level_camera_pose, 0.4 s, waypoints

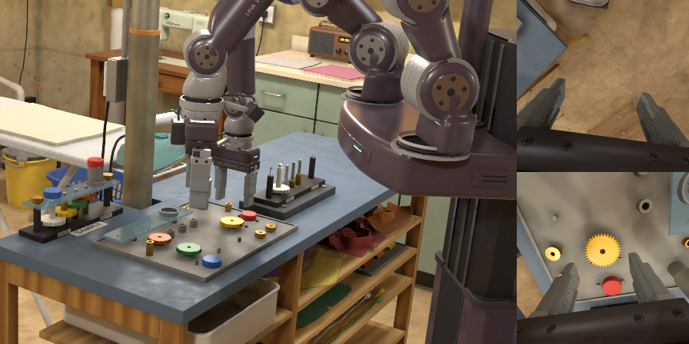R -3 629 1873, 1 100 0, -86 1 51, 66. L -64 437 1323, 0 100 0, 13 0 -99, 94. Base. Camera 712, 2 29 96, 100 -8 0
R499657718501600500414501551066 L484609581500600500513500401094 B500500500

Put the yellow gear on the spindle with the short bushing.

R498658717501600500414501551066
